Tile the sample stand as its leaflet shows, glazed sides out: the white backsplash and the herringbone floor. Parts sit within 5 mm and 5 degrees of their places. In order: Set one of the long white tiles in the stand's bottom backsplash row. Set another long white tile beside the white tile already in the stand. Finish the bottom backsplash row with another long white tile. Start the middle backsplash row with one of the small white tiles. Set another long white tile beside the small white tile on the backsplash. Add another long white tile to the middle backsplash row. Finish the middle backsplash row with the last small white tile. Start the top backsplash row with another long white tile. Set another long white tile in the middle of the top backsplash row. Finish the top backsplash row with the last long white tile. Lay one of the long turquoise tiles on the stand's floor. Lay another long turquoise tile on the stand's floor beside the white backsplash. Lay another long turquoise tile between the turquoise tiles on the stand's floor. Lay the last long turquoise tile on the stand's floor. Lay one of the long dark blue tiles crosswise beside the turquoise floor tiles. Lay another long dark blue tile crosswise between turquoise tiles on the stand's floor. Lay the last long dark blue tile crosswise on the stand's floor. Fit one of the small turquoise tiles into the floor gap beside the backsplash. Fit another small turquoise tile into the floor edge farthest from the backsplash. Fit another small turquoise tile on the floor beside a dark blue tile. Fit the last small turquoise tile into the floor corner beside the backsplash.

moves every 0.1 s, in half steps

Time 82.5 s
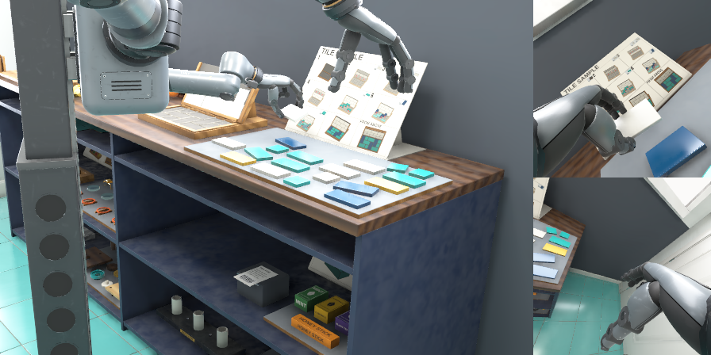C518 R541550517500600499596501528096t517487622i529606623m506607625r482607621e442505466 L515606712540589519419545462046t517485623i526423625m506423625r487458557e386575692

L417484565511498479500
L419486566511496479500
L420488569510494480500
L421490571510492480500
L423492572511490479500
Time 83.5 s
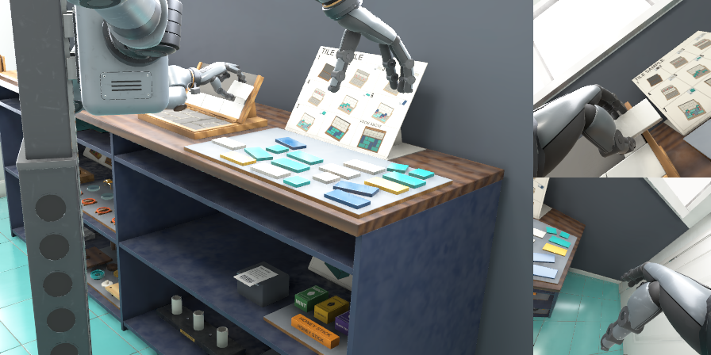C518 R541550517500600499596501528096t517487622i529606623m506607625r482607621e442505466 L473599752565561545449579465046t517485623i526423625m506423625r487458557e369589660

L438500578511482483500
L443504581509486489500
L462506573505490493500
L486510555
L503510534
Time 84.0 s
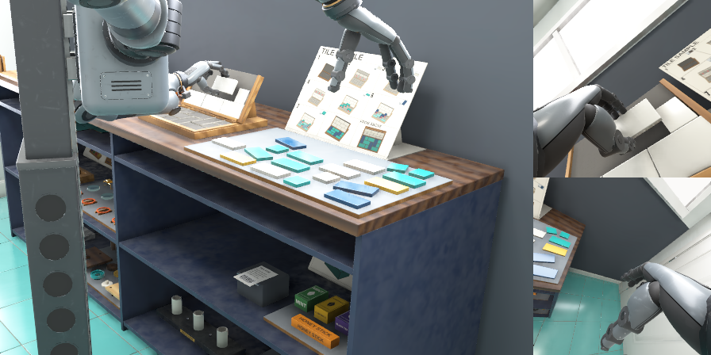C518 R541550517500600499596501528096t517487622i529606623m506607625r482607621e442505466 L461600772565552556461586466046t517485623i526423625m506423625r487458557e378593662

L505506513
L504502502
hold
hold
hold
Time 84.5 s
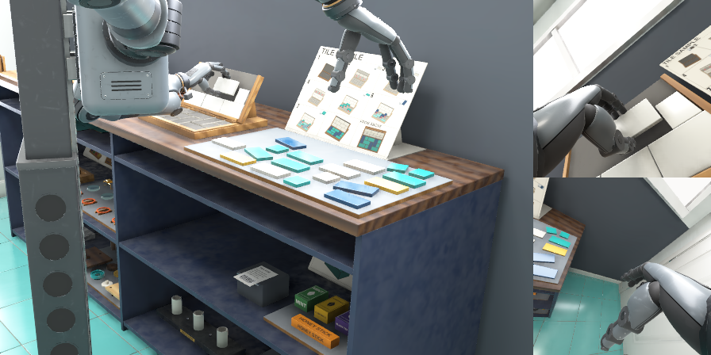C518 R541550517500600499596501528096t517487622i529606623m506607625r482607621e442505466 L462601774565552556461586466046t517485623i526423625m506423625r487458557e379593664

hold
hold
hold
L507500505501500498500
L513504510
L518506509
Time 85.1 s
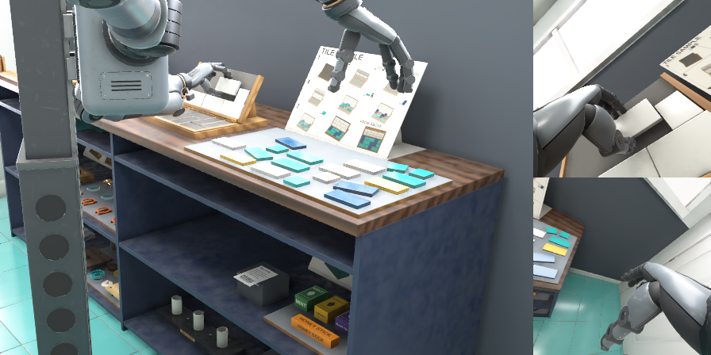C518 R541550517500600499596501528096t517487622i529606623m506607625r482607621e442505466 L463601775565551556462586466046t517485623i526423625m506423625r487458557e381594665

L514508508t500492499i500504499m500504499
L507504505t500497500i500501500m500501500
L502502501t500501500i500499500m500499500
Li500498500
Lt500501500i500498500m500498500
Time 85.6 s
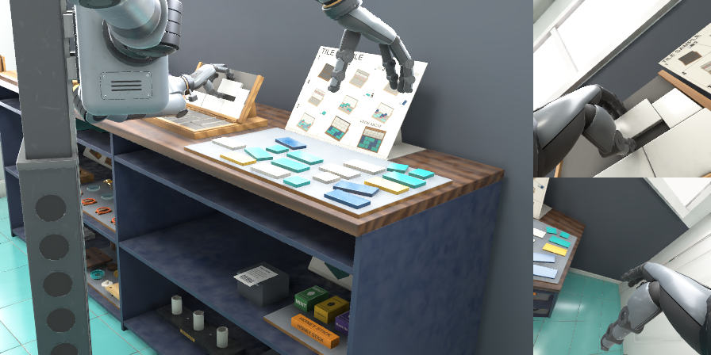C518 R541550517500600499596501528096t517487622i529606623m506607625r482607621e442505466 L465603776565551556462586466049t516487623i526422625m506422625r487458557e383594666

Lt500502500i500497500m500497500
Lt501502500i500497500m500497500
Lt501502500
hold
hold
L502500496
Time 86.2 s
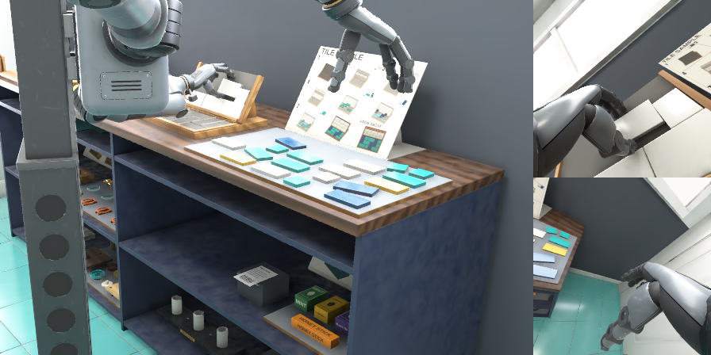C518 R541550517500600499596501528096t517487622i529606623m506607625r482607621e442505466 L465602776565551556462586466054t517489623i527418625m506419625r487458557e383594666

L506498492
L505498487
L503498486
L502496486
L495494485
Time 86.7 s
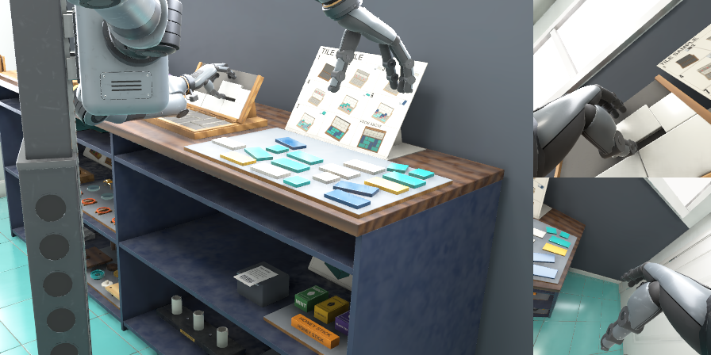C518 R541550517500600499596501528096t517487622i529606623m506607625r482607621e442505466 L466602773565551556462586466056t517491623i527418625m506419625r487458557e382595663

L488486478
L483482467i500498500m500498500r500501502
L506486444499504502500r500501505
L537496425496508505500t500499500i500499500r500502506
L559504418492512510500r500501506
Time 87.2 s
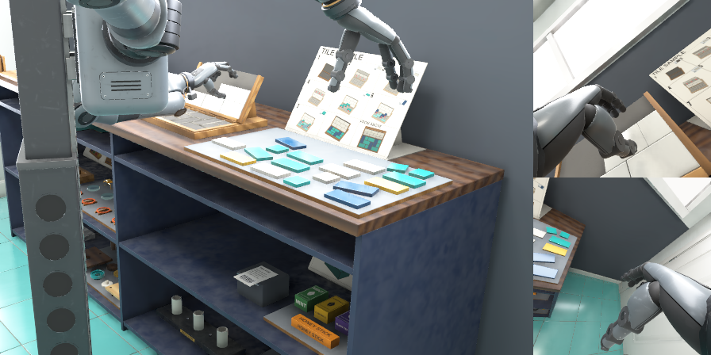C518 R541550517500600499596501528096t517487622i529606623m506607625r482607621e442505466 L468599760566553554459585466057t517490623i527417625m506417625r487459561e377595656

L570510418488516514500r500501505
L572512419486518518500r500500503
L571510421485516520500
L571510421487514521500r500500501
L572510419487514521500
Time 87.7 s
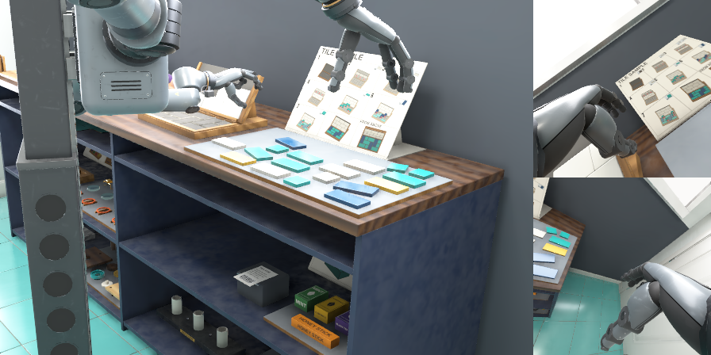C518 R541550517500600499596501528096t517487622i529606623m506607625r482607621e442505466 L489603736561571536440571463056t517490623i527417625m506417625r487460566e371589662

L573510417487512521500e501470561
L572510419488508519500e515474563
L574510420490506520500e533482561
L574510420489504521500
L572512419489502521500
